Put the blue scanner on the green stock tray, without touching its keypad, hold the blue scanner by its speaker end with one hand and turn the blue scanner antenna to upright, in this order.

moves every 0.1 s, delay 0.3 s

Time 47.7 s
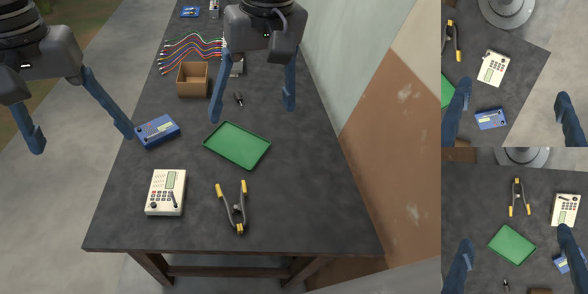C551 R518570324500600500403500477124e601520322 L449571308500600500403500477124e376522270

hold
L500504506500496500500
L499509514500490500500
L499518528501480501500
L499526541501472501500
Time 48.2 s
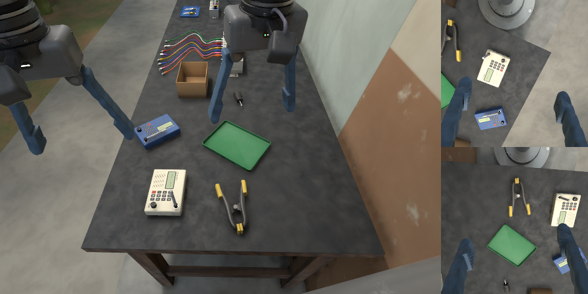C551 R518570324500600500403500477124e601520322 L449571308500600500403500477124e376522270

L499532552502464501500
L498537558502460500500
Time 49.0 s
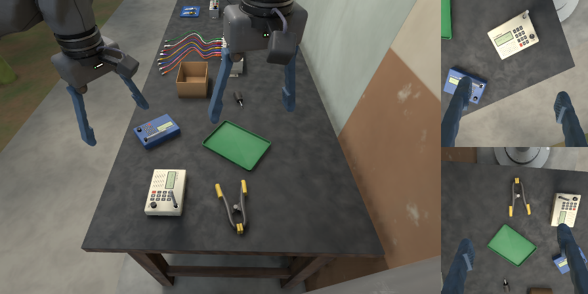C551 R518570324500600500403500477124e601520322 L448591339499600501445500416124e385533283

L498539563505457500500
L498539562505457500500
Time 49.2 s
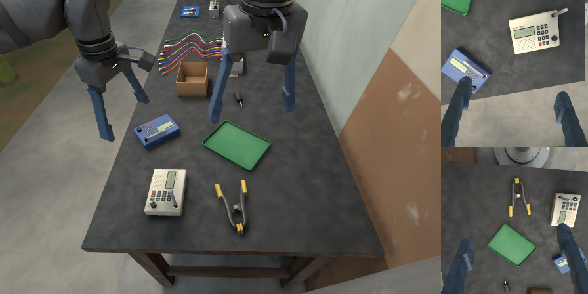C551 R518570324500600500403500477124e601520322 L447598350498600502470501405124e389538288

L498541560505458499500
L498542557505461499500
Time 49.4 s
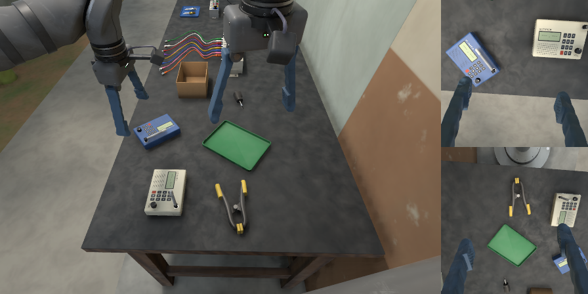C551 R519570324500600500403500477124e601520322 L447605361497600503495502400124e395543293

L498545548505467499500
L498547538504474500500
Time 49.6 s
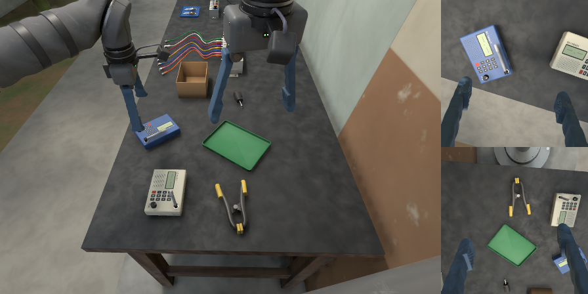C551 R518570324500600500403500477124e601520322 L446612371496600504521504402124e402548298

L498544525503483500500
L499536515
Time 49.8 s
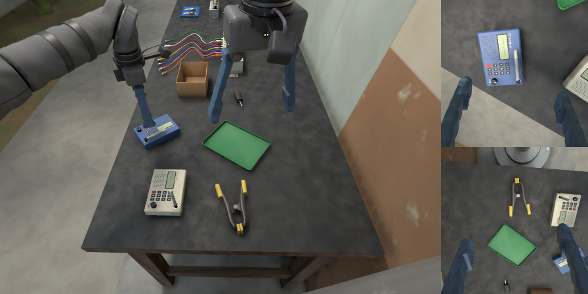C551 R518570324500600500403500477124e601520322 L446619381496600505543506410124e411553302

L499524507502496500500
L500512503
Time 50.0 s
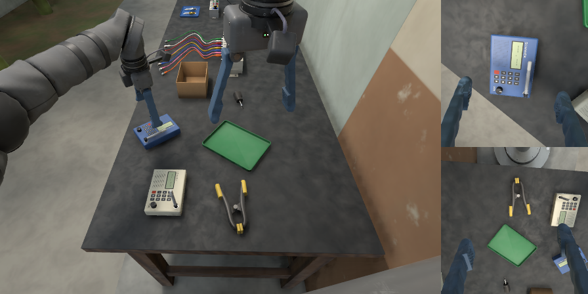C551 R518570324500600500403500477124e601520322 L445627387496600505556507418124e419558304

hold
hold
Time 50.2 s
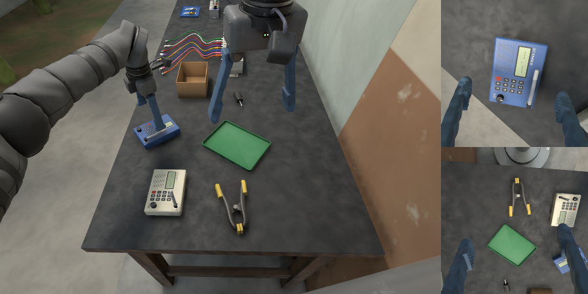C551 R518570324500600500403500477124e601520322 L445633389495600506560507420124e425562305

hold
L500502500
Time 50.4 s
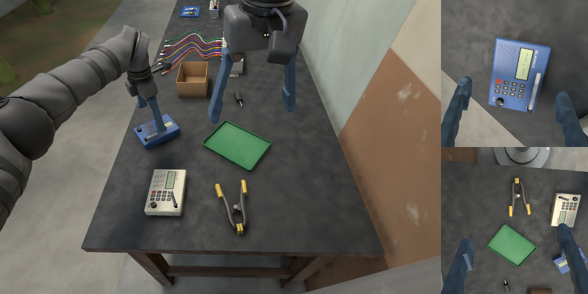C551 R518570324500600500403500477124e601520322 L445635390495600506561508421124e426563306

L500510500
L500519501
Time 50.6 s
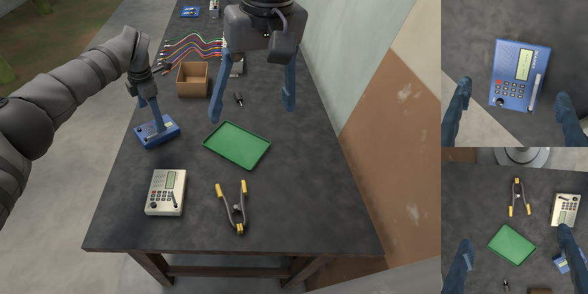C551 R518570324500600500403500477124e601520322 L445635390495600507561508421124e426563305

L500528501
L500532501
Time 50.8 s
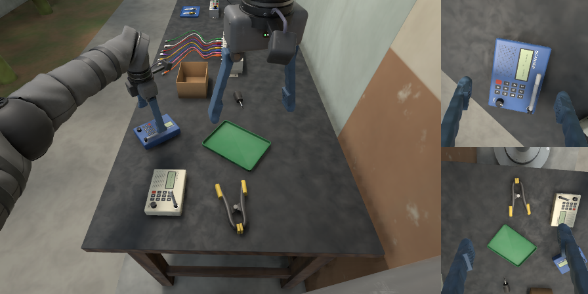C551 R518570324500600500403500477124e601520322 L445636390495600507561508421124e425564305

L500530501
L500526501
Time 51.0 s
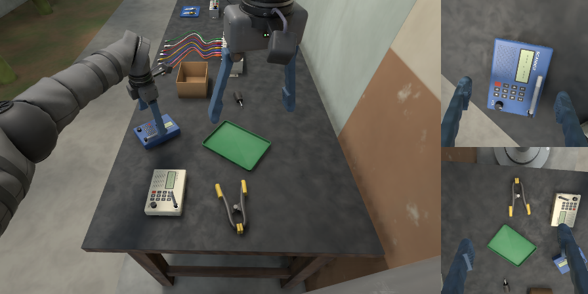C551 R518570324500600500403500477124e601520322 L445639390495600507561508421124e426565305

L500517501
hold
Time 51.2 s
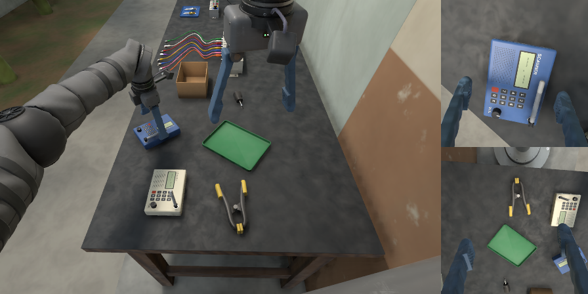C551 R518570324500600500403500477124e601520322 L445645390495600506561508421124e429568305

hold
L500500500501500501460
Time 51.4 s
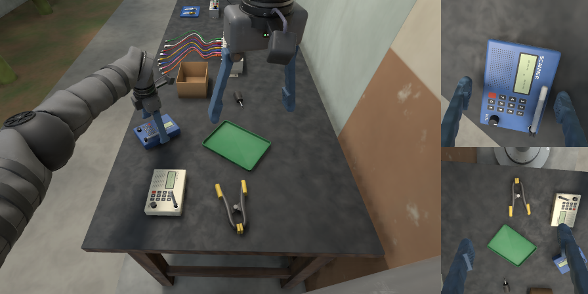C551 R519570324500600500403500477124e601520322 L445649390495600506561508421124e431570305

L500500500500500501460
L500500500500501500460
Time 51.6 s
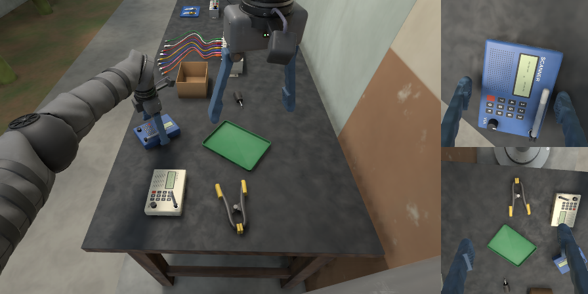C551 R518570324500600500403500477124e601520322 L445651390495600507561508421124e432571305

hold
hold
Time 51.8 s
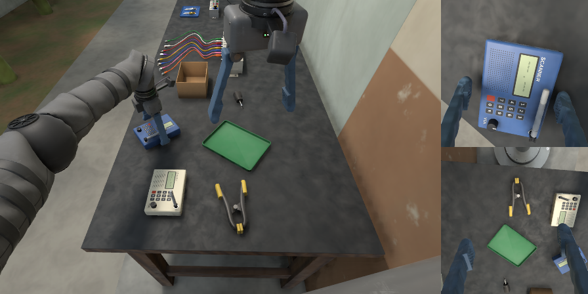C551 R518570324500600500403500477124e601520322 L445651390495600507561508421124e432571305

L500500500500500500460
L500500500500500500490
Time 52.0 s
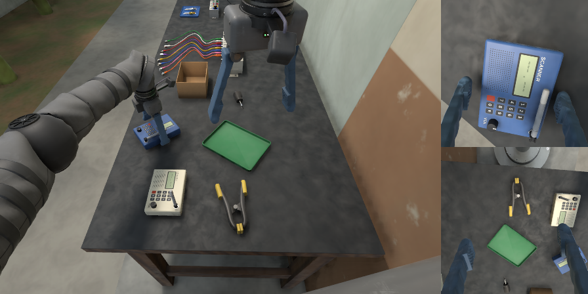C551 R519570324500600500403500477124e601520322 L445651390495600507560509421123e432571305

L500500500500500500490
L500500500500500500490
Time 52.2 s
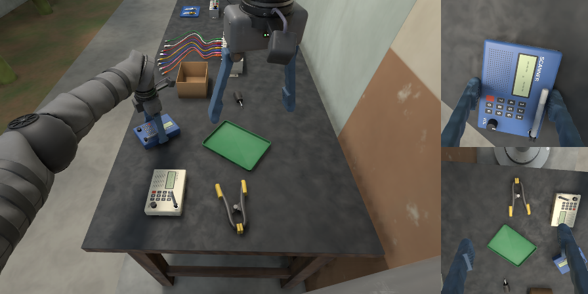C551 R519570324500600500403500477124e601520322 L445651390495600507560508420099e432571305

hold
hold
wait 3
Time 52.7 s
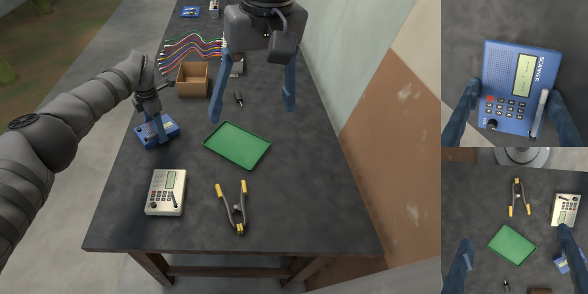C551 R518570324500600500403500477124e601520322 L445651390495600507560508420099e432571305

hold
R498503511500505500500
R495506524500511500500
R490511543499519500500
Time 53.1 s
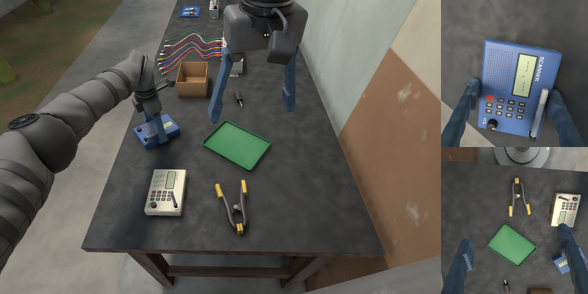C551 R518570324500600500403500477124e601520322 L445651390495600507560508420099e432571305

R487515557499525500500
R485518567499529501500
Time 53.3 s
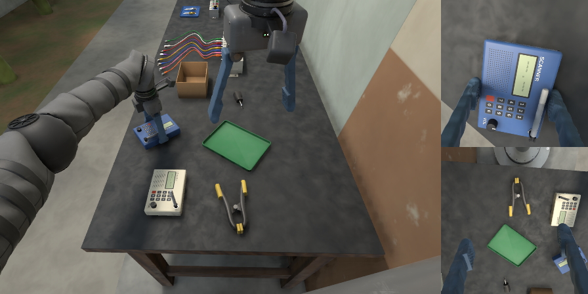C551 R518570325500600500402500479124e601520322 L445651390495600507560508420099e432571305

R484519572500532501500 L500498501
R484519573500533500500 L500488500
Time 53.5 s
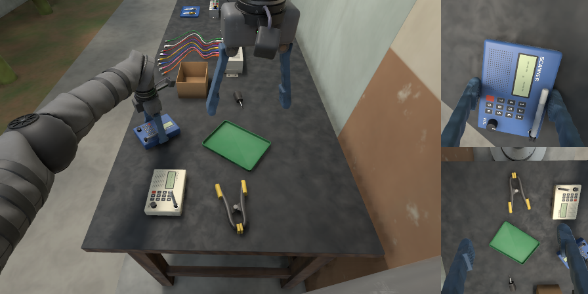C551 R517571329500600500401500485124e599521323 L445651390495600507560508420099e432571305

R483519575500533500500 L502476500500501500500
R484520574500533500500 L513464498500507500500
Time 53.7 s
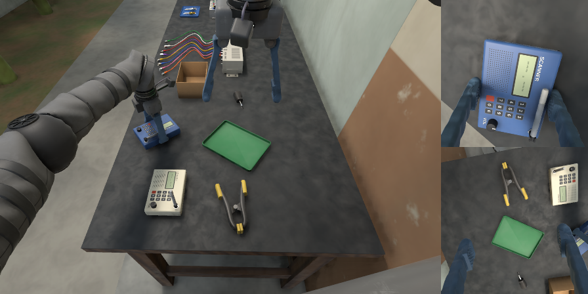C551 R514574342499600498400500505124e595523325 L445651390495600507560508420099e432571305

R487520575500535500500 L527460495499514500500
R494523574500538500500 L545469491499524500500e502488503
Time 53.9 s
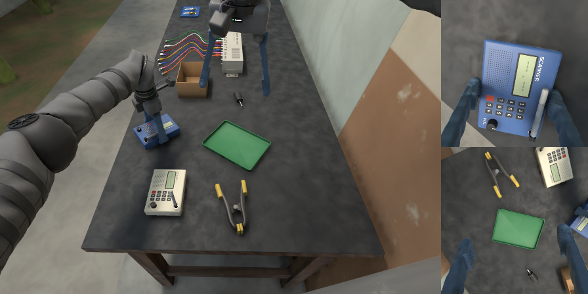C551 R511578355499600497403500525124e589525328 L445650390495600507560508420099e431571305

R503524573500542500500 L557483488499530500500
R518528567500547499500 L564494487499534499500
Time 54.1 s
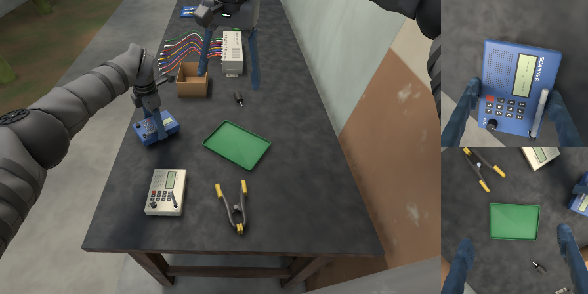C551 R509580364499600497408500539124e582527331 L446646390495600507559509420099e429568305

R533529560499550499500 L567498487499536499500
R549530548499551498500 L568498487499536499500
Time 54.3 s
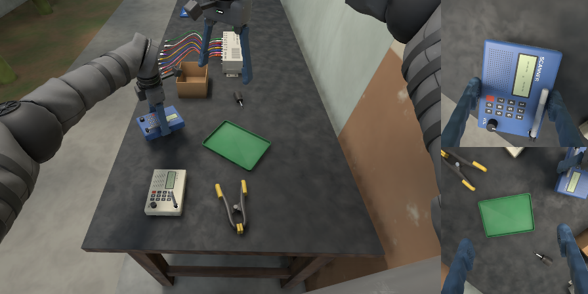C551 R506585381498600495422501562124e573529333 L453638389496600507548508413099e428565306

R559529538499551498500 L568499486500536500500
R567529528498549498500 L568499486500536500500
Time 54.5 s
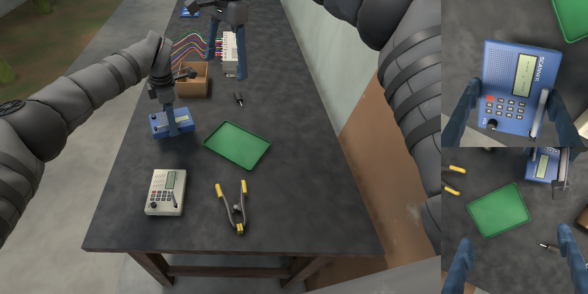C551 R508589393497600495441503581124e565533334 L464637387497600507529508405099e431565306

R570527522498547498500 L567499486501536499500
R569525517498544498500 L565501487501535499500
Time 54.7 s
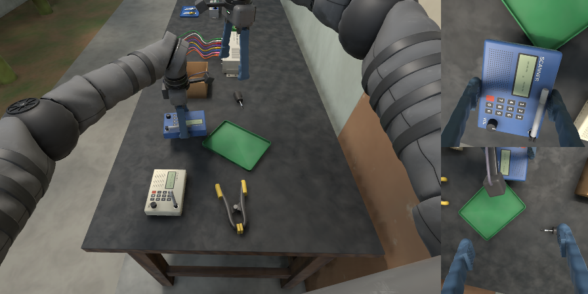C551 R515594402497600494468505595124e561537335 L476637385499600507507507401099e436565307

R564523514498541498500 L560504488501532499500
R552519511498533498500 L546511491501524500500
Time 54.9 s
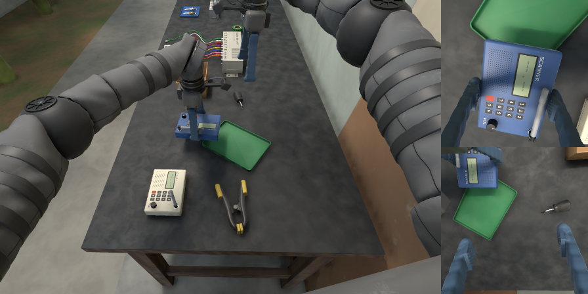C551 R526599407496600494498506600124e563540335 L488637382501600507485507401099e443564307

R538514509499524498500 L529516495501515500500
R520508505500513498500 L513513498500507500500
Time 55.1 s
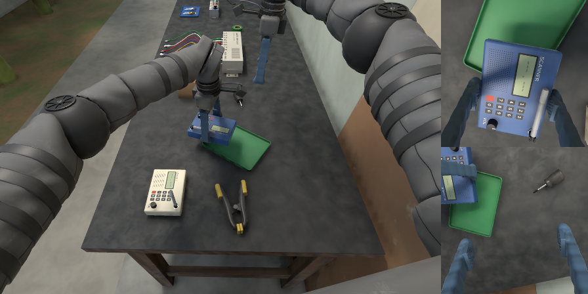C551 R536603410495600493519508598124e567543336 L496637381503600507469508405099e449564307

R509503503500506499500 L505506499500503499500
R503501501
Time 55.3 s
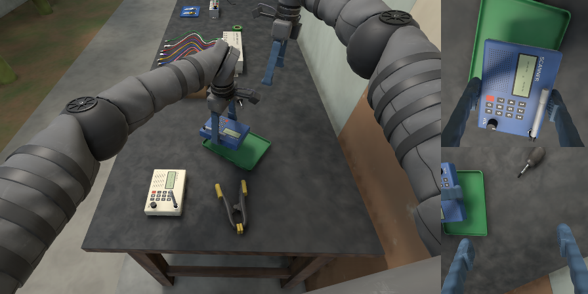C551 R549608413494600493547509588124e569545336 L509639379504600507449508414099e457564307

hold
hold
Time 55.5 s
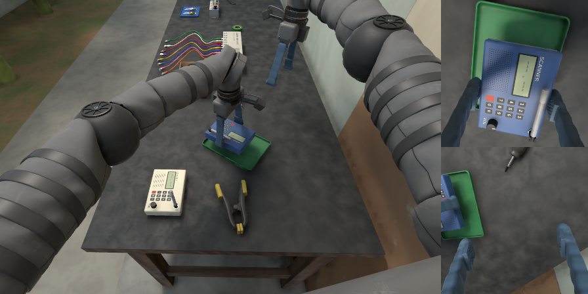C551 R553609414494600493556509583124e568547336 L512642378505600507444508417099e461566306

L501507499
L502515498500501500500
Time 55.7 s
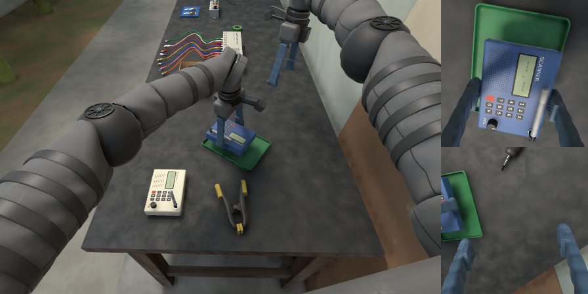C551 R554610414494600493557509582124e567547336 L512642378505600507443509418099e461566306

L502519497
L502517498
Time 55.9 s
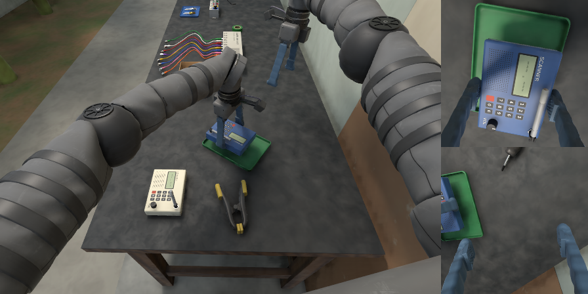C551 R554610414495600493557509582124e567547336 L512642378505600507443509418099e461566306

L501511499
L500508500500500500519
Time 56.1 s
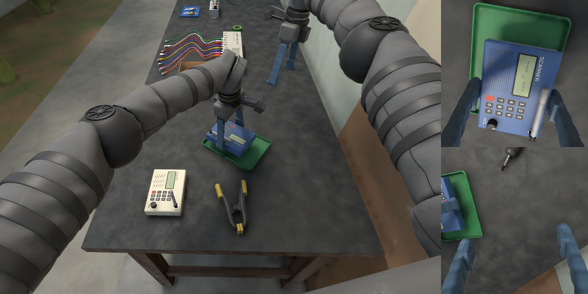C551 R554610414495600493557509582124e567547336 L512645378505600507443509418099e461568306

hold
hold
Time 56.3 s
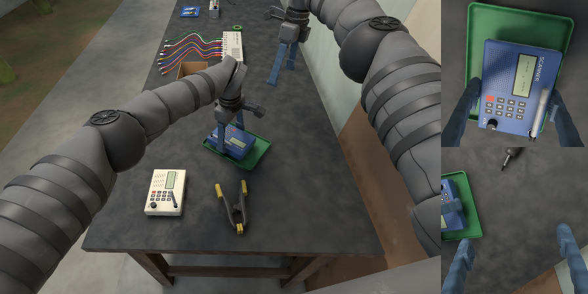C551 R554610414495600493557509582124e567547336 L513648377505600507443509419099e462569305

hold
hold
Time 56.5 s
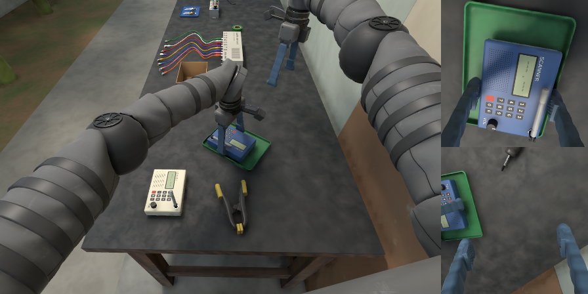C551 R554610414495600493557509582124e567547336 L513650377505600507443509419099e463570305

hold
hold
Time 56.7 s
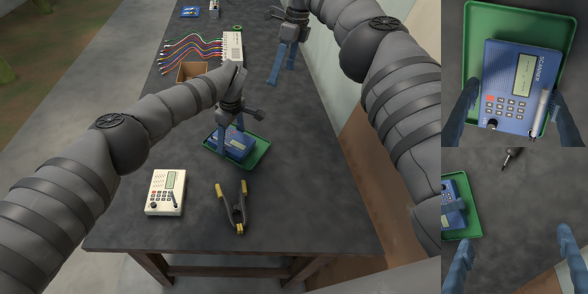C551 R554610414495600493557509582124e567547336 L513650377505600507443509419115e463570305

hold
R495503493 L500488500
R488506484e547503495 L500476499500501500495
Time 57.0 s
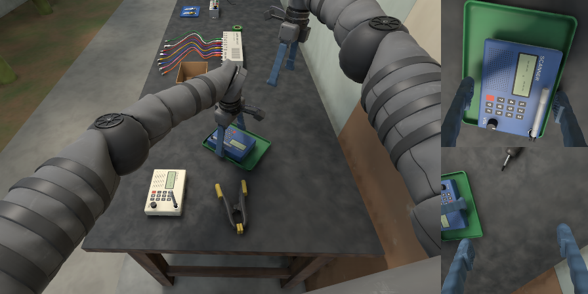C551 R554610414495600493557509582124e567547336 L513650377505600507443509419118e463571305

R480510470e560507491 L499464498499501496500
R473512460 L498462494497502491473e467489507
